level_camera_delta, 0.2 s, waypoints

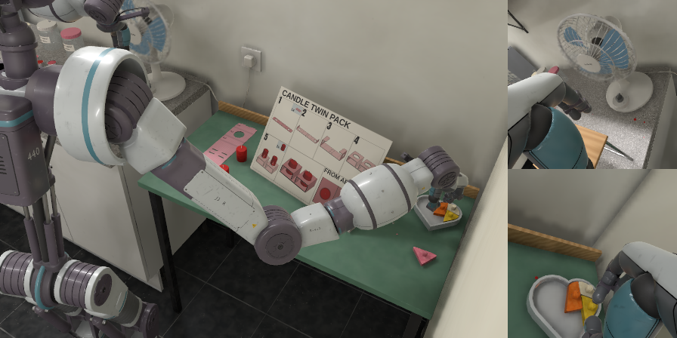R 543 1027 999, 1 100 1, 85 -1 53, 9, tips 24 37 133, 26 79 135, 9 55 92. L -399 724 1334, 0 100 0, 28 0 -96, 119, tips 21 14 152, 30 -130 154, 6 -130 154. Base. Camera 1911, 0 66 75, 100 1 0

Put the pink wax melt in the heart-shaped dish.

R468468467497520499501t500500500i500501500m500500500 L500500500i500500500m500500500
